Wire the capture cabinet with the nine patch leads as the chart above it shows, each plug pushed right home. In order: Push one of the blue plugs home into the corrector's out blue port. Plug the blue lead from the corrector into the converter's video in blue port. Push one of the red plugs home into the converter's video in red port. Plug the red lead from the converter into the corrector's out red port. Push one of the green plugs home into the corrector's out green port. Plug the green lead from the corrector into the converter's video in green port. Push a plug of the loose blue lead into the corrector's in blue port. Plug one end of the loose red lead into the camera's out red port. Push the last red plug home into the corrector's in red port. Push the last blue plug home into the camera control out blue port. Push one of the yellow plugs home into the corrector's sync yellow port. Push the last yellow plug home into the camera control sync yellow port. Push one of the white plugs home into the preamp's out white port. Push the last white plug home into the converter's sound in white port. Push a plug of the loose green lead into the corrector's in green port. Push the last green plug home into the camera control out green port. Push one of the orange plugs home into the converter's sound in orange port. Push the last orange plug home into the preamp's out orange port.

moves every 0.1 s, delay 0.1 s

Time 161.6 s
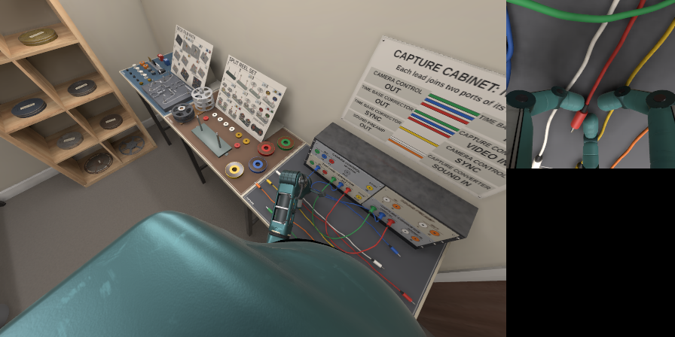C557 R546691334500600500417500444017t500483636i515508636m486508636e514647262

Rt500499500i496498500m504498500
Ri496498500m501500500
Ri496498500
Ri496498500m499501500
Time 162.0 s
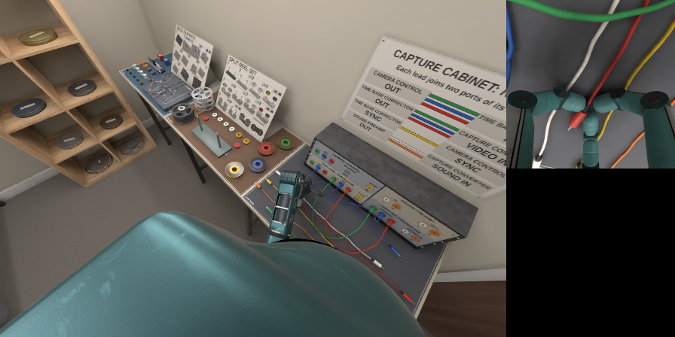C557 R546691334500600500417500444012t500483636i510506636m488507636e514647262

Ri496498500
Ri496498500
Ri498499500
Rt500503499i498499498m503498498
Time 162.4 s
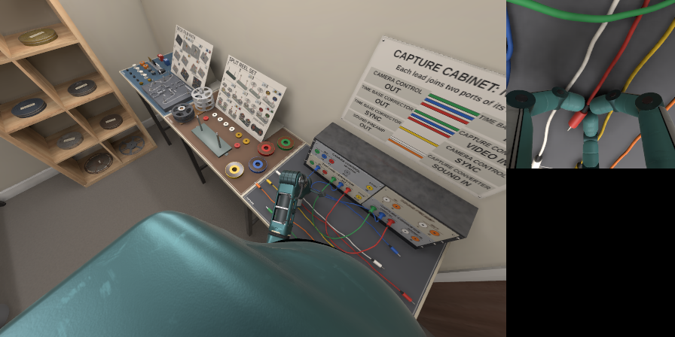C557 R546691334500600500417500444010t500483636i506504636m487508636e514647262

Rt500505498i496497496m506496496
Rt500507497i494496495m508495495
Rt500505498i495497496m506497497
Rt500504498i496498497m504498498
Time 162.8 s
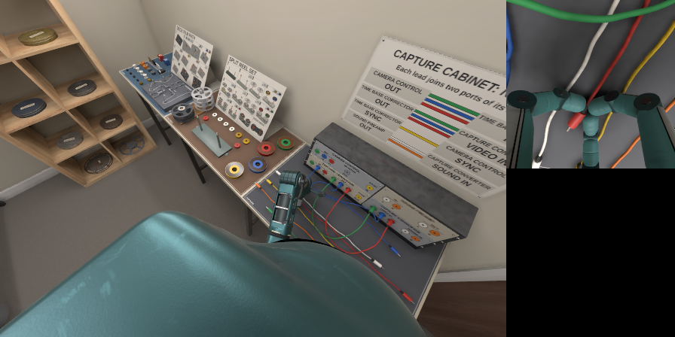C557 R546691334500600500417500444005t500485636i505503635m490506634e514647262

hold
hold
R500496500
R500491500
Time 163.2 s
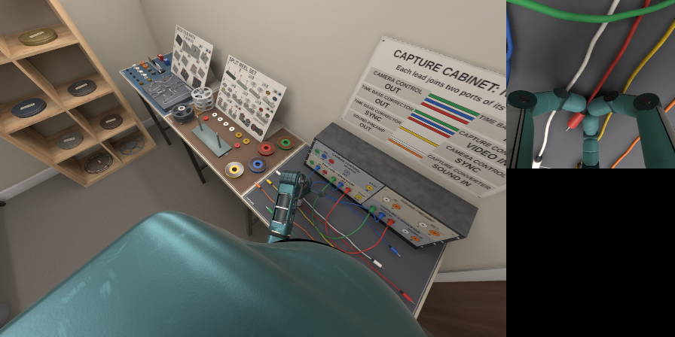C557 R546690334500600500417500444005t500485636i505503635m490506635e514647262

R501485501
R501480501501502500500
R503473502504510504500
R506469504508519508500
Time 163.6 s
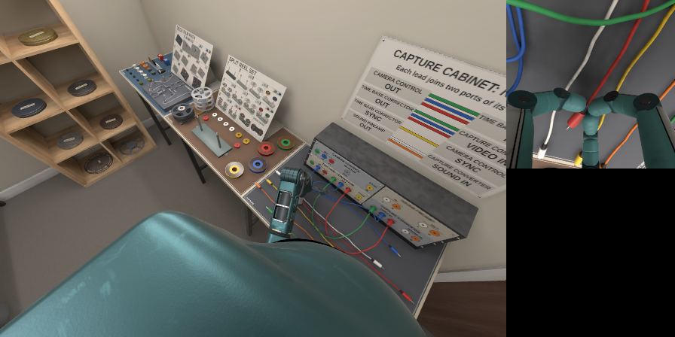C557 R546684334499600501416500446005t500485636i505503635m490506635e515646264

R509467505511528511500
R510468506513533514500
R512470508514535515500
R513473509514536514500
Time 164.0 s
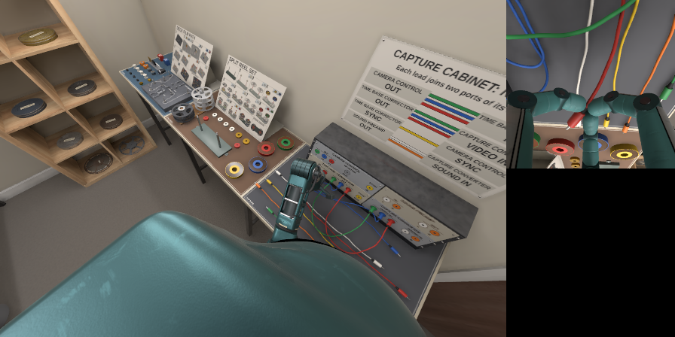C557 R550669337486596523402489486005t500485636i505503635m490506635e520644269

R514476511514536514500t500505498m504498498
R515479512515535514500t500505497i495497496m505497497
R516484514515536514500t500506497i494497496m506497497
R517490515514535514500
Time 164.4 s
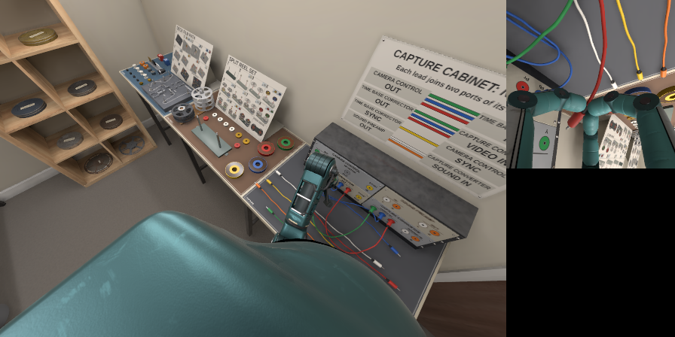C557 R556659343487585551412467533004t500485636i505503635m491505635e524642272

R518497516512531513500
R518502516510525510500t500507496i493496495m506496496
R516507515506514506500t500505498i496497497m504498498
R513509513503505502500
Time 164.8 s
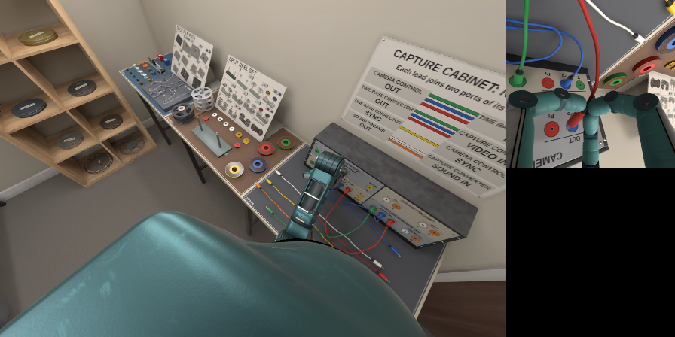C557 R564658350499573568439446557004t500485636i505503635m491505635e526641273

R508506507
Rt500505497
hold
hold
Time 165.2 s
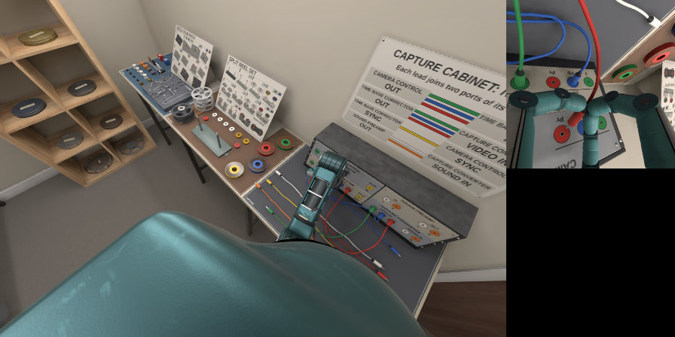C557 R567660353499572569440444558004t500485637i505503636m490506635e527641274

hold
R503500503501501499500
R507500506501502498500
R507499507
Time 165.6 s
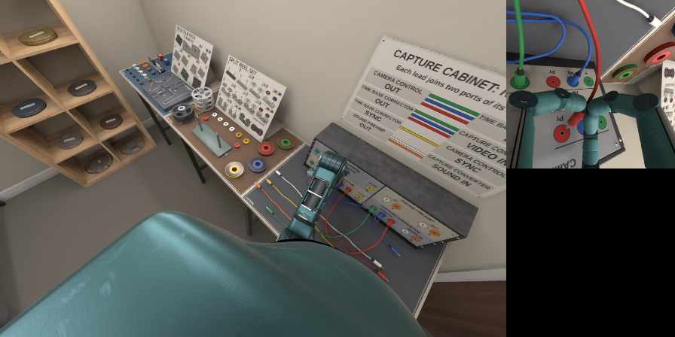C557 R568660354501572570440445558004t500485637i505503636m490505635e527641274

R506499506
R506500505
R505500504
R503499502
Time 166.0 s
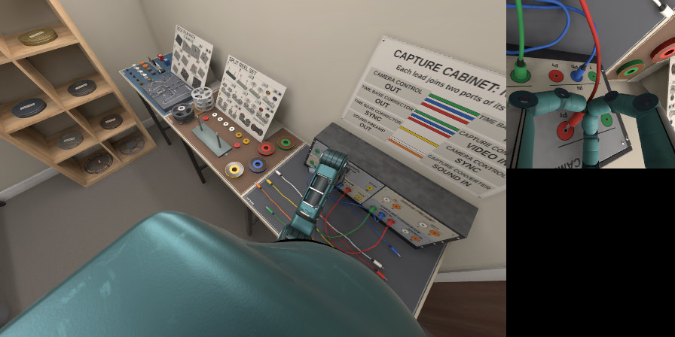C557 R571660357502572570440445558004t500485637i505503636m491505635e529639276

R503498501501500499500
R502497500501501499500
R503496499502502499500t500506497i495497497m505497497
R503495498502503498500t500506496i494497496m506497496
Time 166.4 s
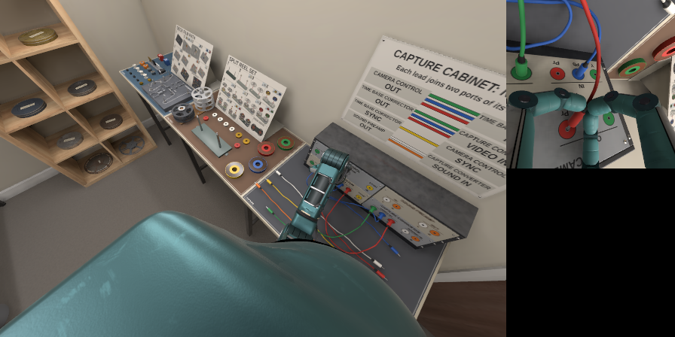C557 R571659356503571571440445558004t500485637i505503636m491505635e529639276

R503494497502503497500t500507496i493496495m506496496
R504493497503503497500t500508495m507496495
R505493497503504497500
R505493498503504497500
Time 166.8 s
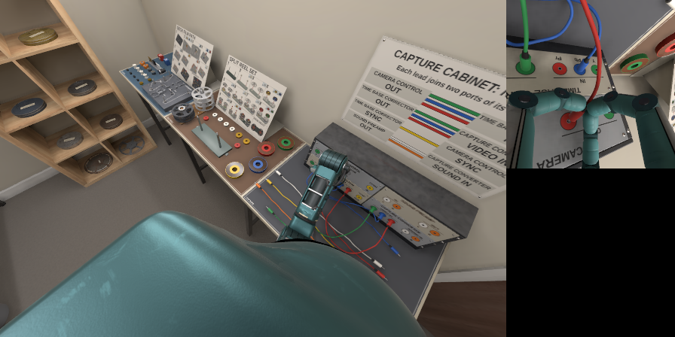C557 R572657355508569572440445559003t500485637i504502635m492505635e528641274

R505494499503504497500
R506496500
R506497502
R505498502i493496495
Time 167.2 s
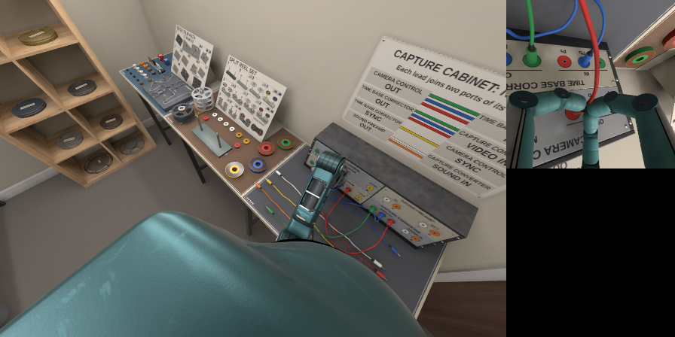C557 R573655355513566574441445560003t500485637i504502635m492505635e527641274

R503498502501501499500
R503499502
hold
hold
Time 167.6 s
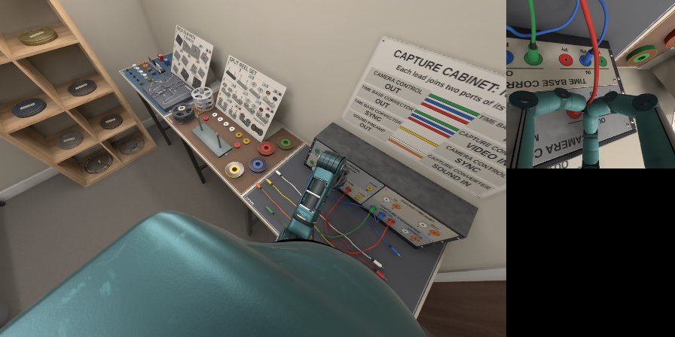C557 R573655355514566574441446560003t500485637i504502635m492505635e527641274

R502499500
R501499500501501499500t500505496i498499497m503498497
R501500500504507494500t500500498i506503500m497502500
R502501500508513488500t500497499i511506501m493504501
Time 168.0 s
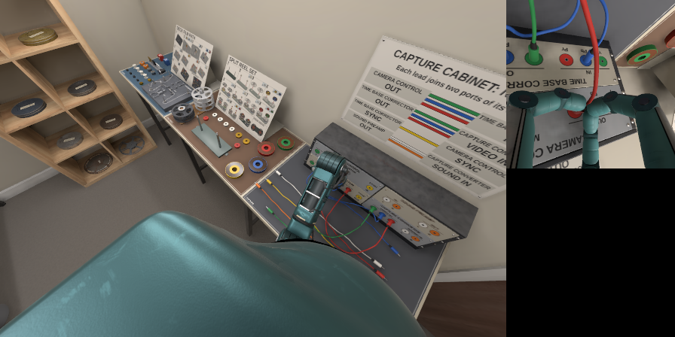C557 R573655354519564575442446561004t500485637i505503634m491505635e525642272

R503501501509516485500i512507503m492504502
R503502502509516485500t500496500i509505502m492504502
R503503502509516485500t500498500i504502501m496502501
R503503501509516485500m499501500
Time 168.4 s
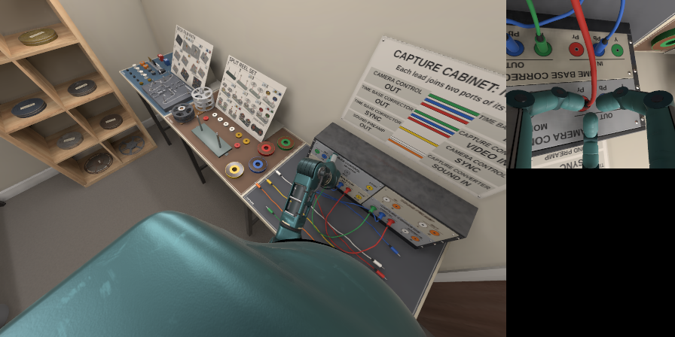C557 R576655355546548574445450567020t500481636i516509637m484509636e517645267

R502502501509516486500t500501500
R502501501510515486500t500504500i497499500m502499500
R503501503509509488500t500502499i497498498m502499498
R504501503508503491500t500506497i492495495m508495495
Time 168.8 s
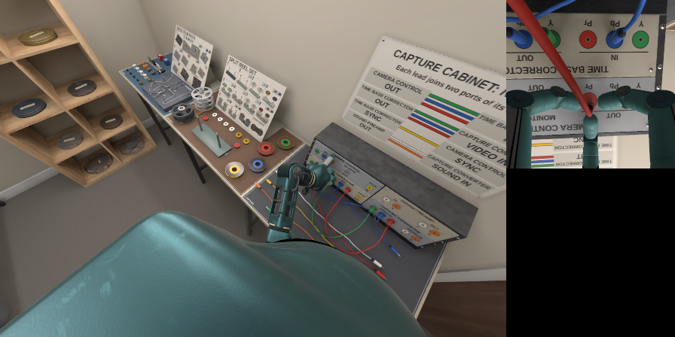C557 R577655355570526567450452571019t500483636i515509637m484509636e514646266

R503500502505501495500t500503500i497498500m503498500
Ri497498502m502499502
Rt500498501i501501501m499501502
Rt500506495i491495492m509495493
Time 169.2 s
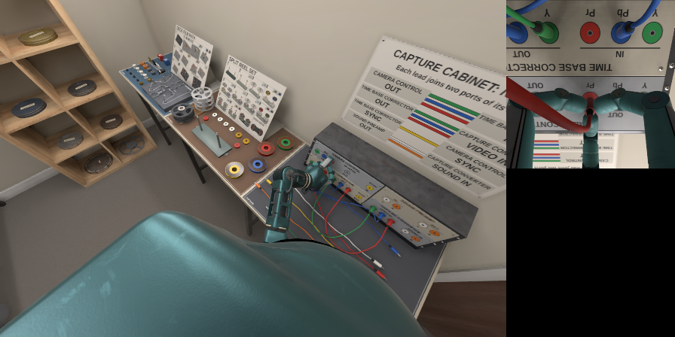C557 R578655356572517567447451569011t500486636i511507636m488507636e514646266

Rt500512491i484491484m516491486
Rt500509494i489493491m511494491
R500502499
Rt500509494i487493490m513492489
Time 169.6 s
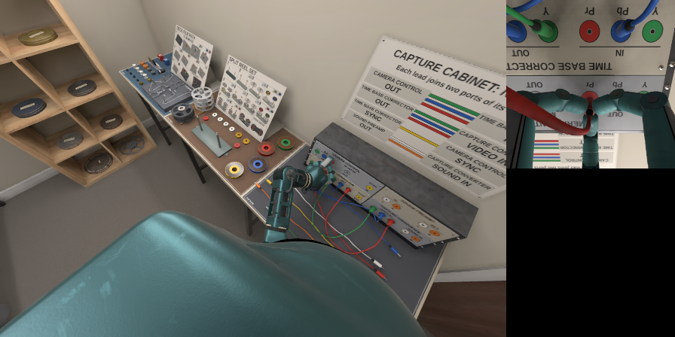C557 R578655356572517567447451569008t500487634i510506634m489506634e514646266

R501502500t500511492i485491487m516491486
R502501501t500513491i483490485m518490484
R504501503t500514489i481489483m520489482
R506502505t500515488i480489481m521488480
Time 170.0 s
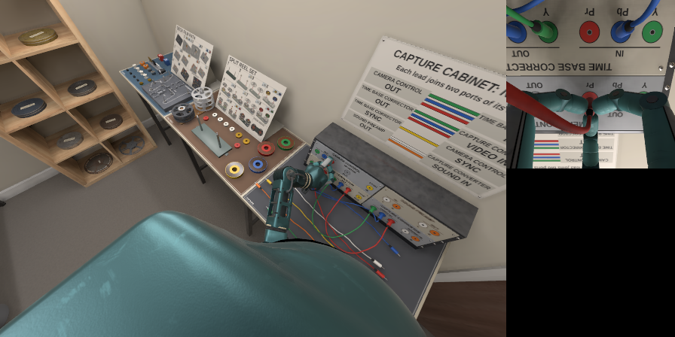C557 R579655357572517567447451569008t500487634i510506634m489506634e514646267

R508502506
R510502508
R510503509
R509503508
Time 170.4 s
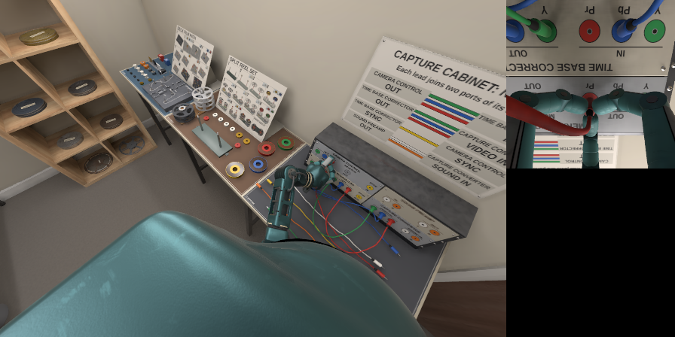C557 R581655358572517567447451569008t500487634i510506633m489507633e515645269

R509502508
hold
hold
R506502505m521488482
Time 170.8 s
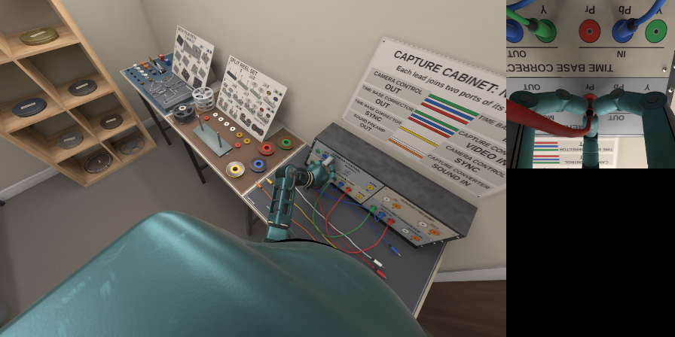C557 R581655359572517567447451569008t500487633i510506633m489507633e516645269

R503502502t500512492i484491487m516491488
R502501501t500504497i494496496m506496496
R502501500t500499500i499500500m501500500
R502500500t500498500i501500500m499500500
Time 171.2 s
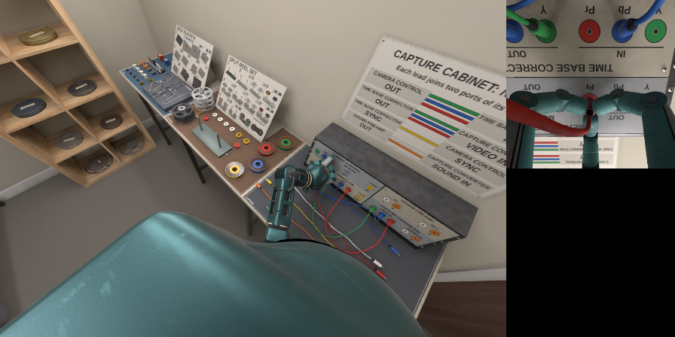C557 R580655357572517567447451569009t500486634i510506634m488507634e514645267

R501500500t500498500i502501500m499501500
R500500499t500498500i502501500m498501500
R498499497t500496500i503502500m496502500
R493499493499500501500i503502500
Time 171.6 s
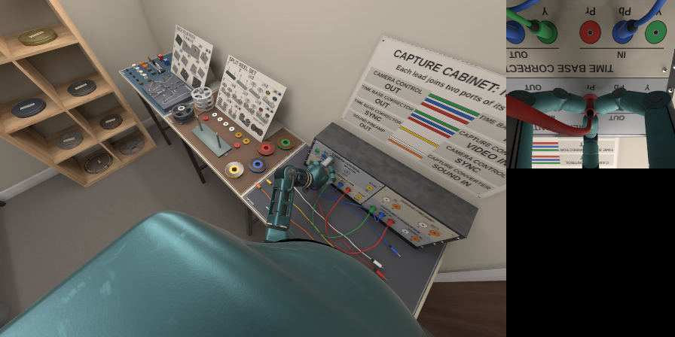C557 R579655357572518567448451570014t500484634i513507634m487508634e514645266

R487498488497500503500m498501500
R481497483495500506500i503502501m499501501
R479495480495500508500t500498502m498501502
R483495481505503509500i503502502
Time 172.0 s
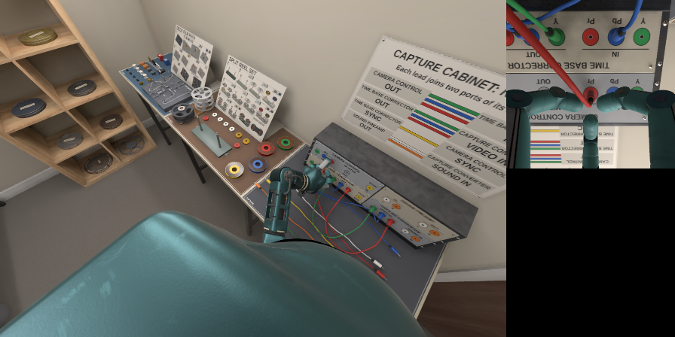C557 R572654350570527566452451572020t500481634i516509635m484509634e512647262

R491496483518507511500t500498502m498501502
R497498477529512515500m498501501
R502498469534517518500
R508499462534521519500
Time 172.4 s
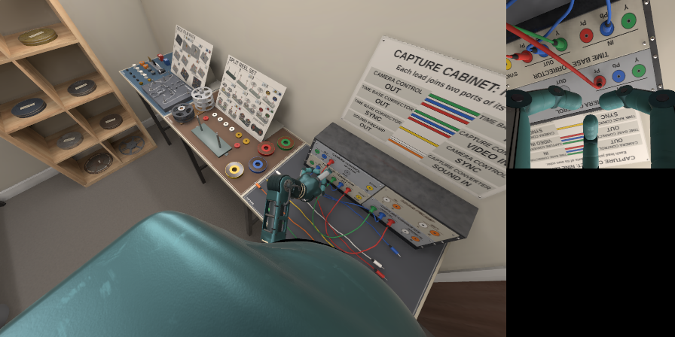C557 R570653339577519562477419553024t500479636i518510636m482510636e510649252

R513501458532523519500
R516504456530525519500
R519505456528526518500
R522505457526528517500
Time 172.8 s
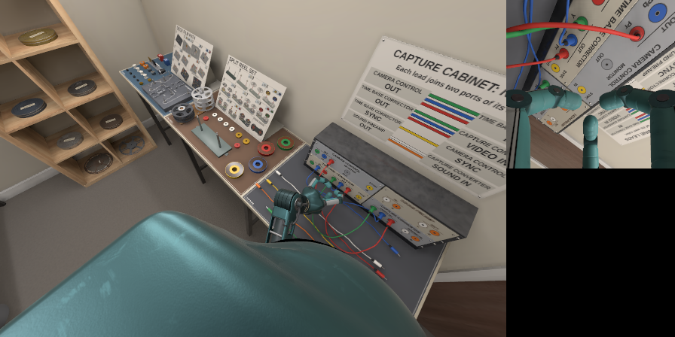C557 R578654318592520535519402506025t500479636i518510636m482511636e508649241

R523505457525529517500
R523506458524530516500
R524506459523530514500
R525506461522531513500
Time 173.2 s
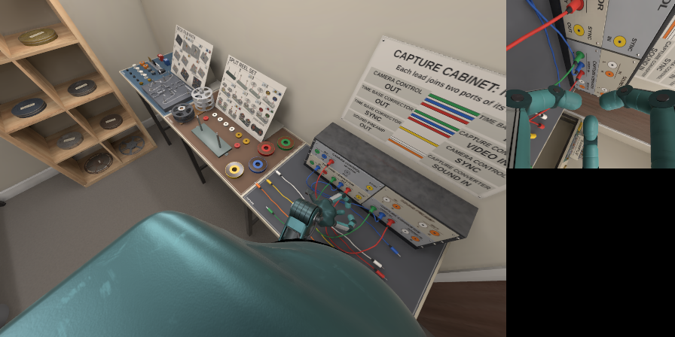C557 R587657301594533506533412465025t500479636i518510636m482511636e507649239

R525507462522531513500
R524507463522531512500
R525507464523532512500
R525507465523532512500
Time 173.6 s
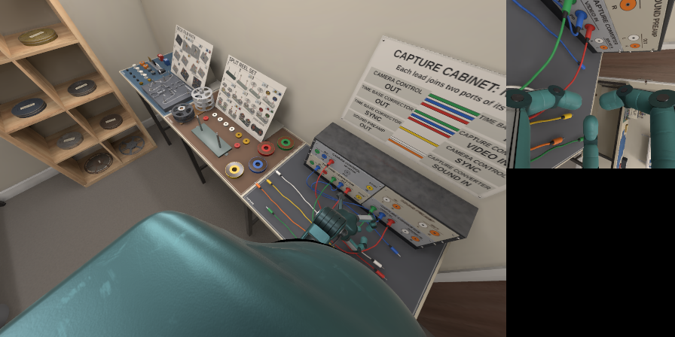C557 R599661282579556476518441421025t500479636i518510636m482511636e510649243

R525507466522532511500
R524508468522532511500
R523509471523531512500
R523509474523531512500
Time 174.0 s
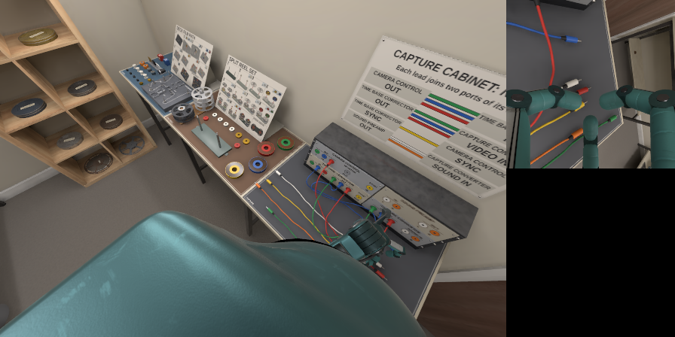C557 R608665268553578467483472406025t500479636i518510636m482511636e521648247

R522509476523530513500
R520510479523529514500
R517511483522527515500
R515510489521524516500
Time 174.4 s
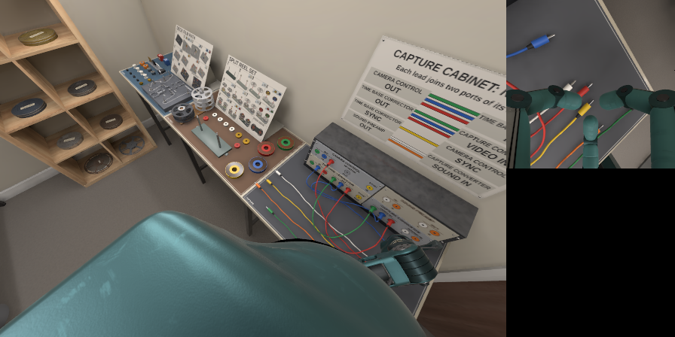C557 R615670260525594478451493413025t500479636i518510636m482511636e534645247

R512509494519521516500
R509508497515517514500
R506506499511513510500
R503503501506507505500
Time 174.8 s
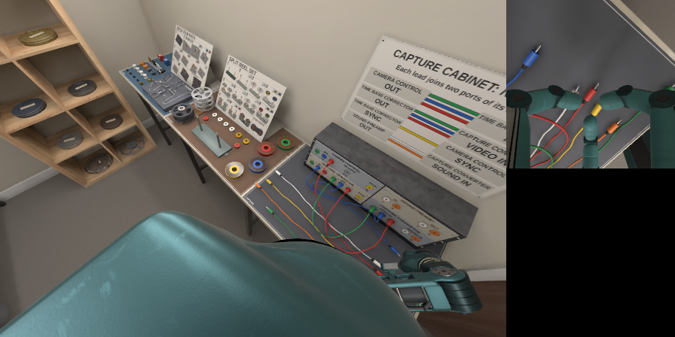C557 R618674259501600498430499428025t500479636i518510636m482511636e545641244

R500500501502502502500
hold
hold
R488505499497500502500t500497500i503502500m498501500
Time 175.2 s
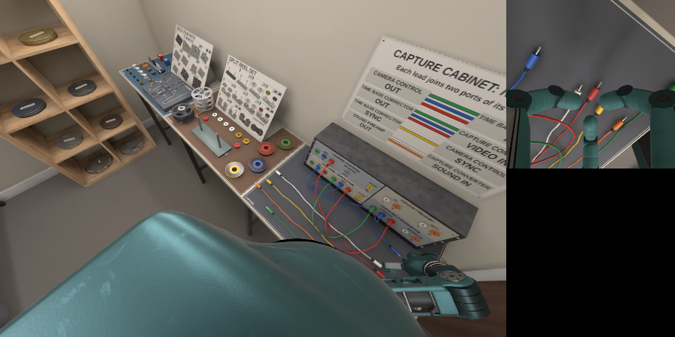C557 R619673259499600500429500430025t500479636i518510636m482511636e546641244

R477509498495501505500t500491500i508504500m493504500
R471510499494501506500t500487503i512507504m488507504
R471509499494501506500t500486508i515509511m485509511
R471509499493502506500t500485514i514508514m486508514
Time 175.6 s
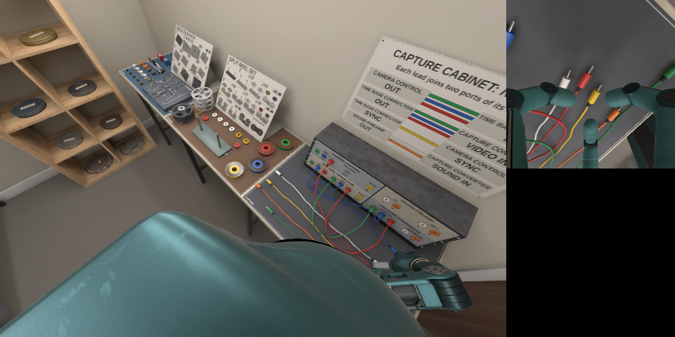C557 R606678258490599491428487431055t500465642i531518643m469518643e539644245

R474510498494502506500m491505511
R485513499496501504500t500494507
R496514501
R500511501500500501500i500500501
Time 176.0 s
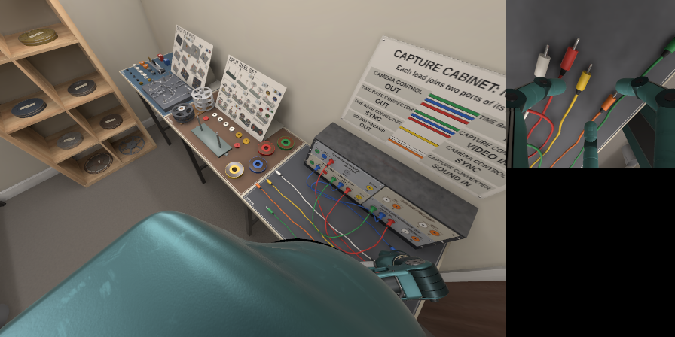C557 R600683258485598486428480433070t500457651i538522651m462522651e534645245

R501506500
R501503499
R501502497
R503501492
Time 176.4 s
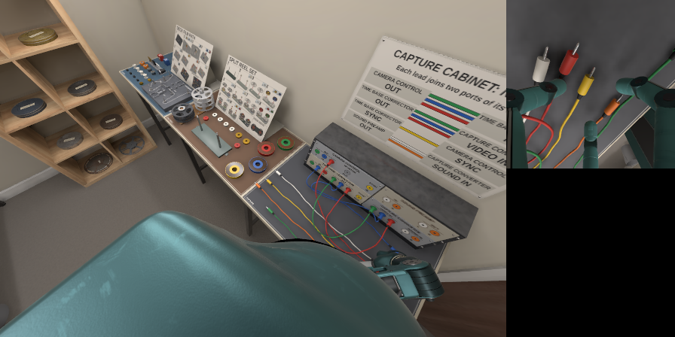C557 R600684258485598487428480433070t500458651i538522651m463522651e534645245

R506501487t500498501
R508501483
R508501482
R507502482
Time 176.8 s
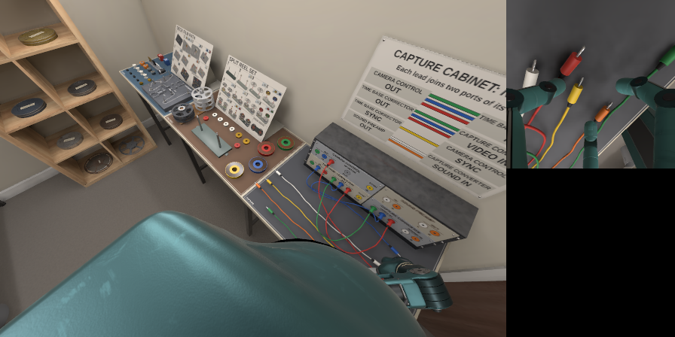C557 R603684251486598487428481433071t500456651i538522651m463522651e536645243

R506502483
hold
R501501497
R500500500
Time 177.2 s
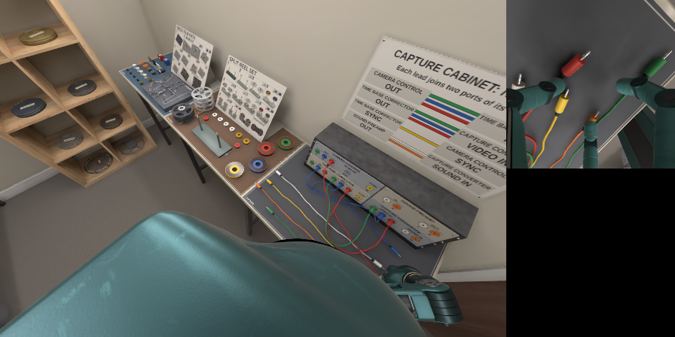C557 R604684248486598487428481433071t500456652i538522651m463522651e537644242

R500497500
R500490500
R501483500500500499500t500503496i497498496m502499496
R508483503503499496500t500508491i493496489m507496489
